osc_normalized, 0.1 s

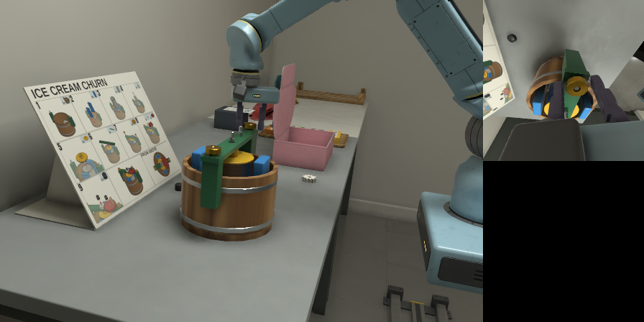R 607 34 189, 0 0 -100, -92 -39 0, 38. Base. Camera 320 1040 407, 26 -92 -28, -95 -29 7

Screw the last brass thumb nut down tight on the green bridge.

[-0.021, 0.018, 0.003, 0.000, -0.001, 0.356, -0.06, 0.000, 0.000, 0.000]
